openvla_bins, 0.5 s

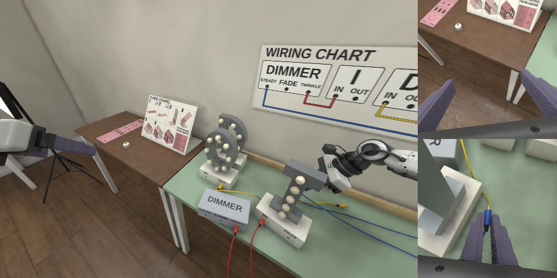R 333 190 567, -46 60 66, 42 -50 75, 12. L -367 32 378, -4 24 97, 100 -3 5, 111. Base. Head 2 34. Camera 588, 0 -83 -56

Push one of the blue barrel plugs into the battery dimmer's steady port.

84 49 106 128 168 153 0 128 128 128 128 128 128 221 128 128 128 128 128
